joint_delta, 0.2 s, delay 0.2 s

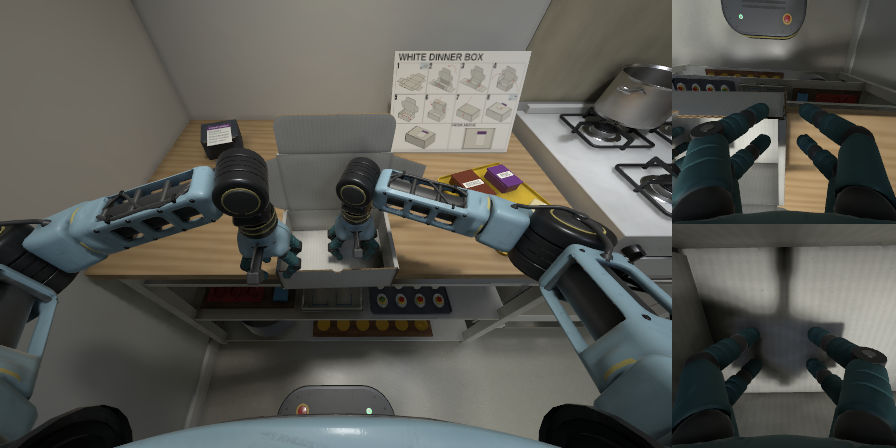R joints 68 23 -81 95 70 -92 -22, 448 -40 857, 0 0 -100, -3 100 0, 45, tips 19 -31 131, 19 31 131, -19 32 131, -19 -32 131. L joints 68 44 -70 126 79 -102 -9, 361 119 936, 1 -1 -100, -4 100 -1, 28, tips 19 22 131, 19 -22 131, -19 -22 131, -19 22 131. Torso joints 679. Base. Head 0 52. Camera 125 1 1373, 62 0 -79, 0 -100 0

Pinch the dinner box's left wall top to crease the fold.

R492502494496492511497505t499497501i500501501m500498500r500506500 L548506488392523515398501t500501500i500500500m500499500r500500500 B500500500
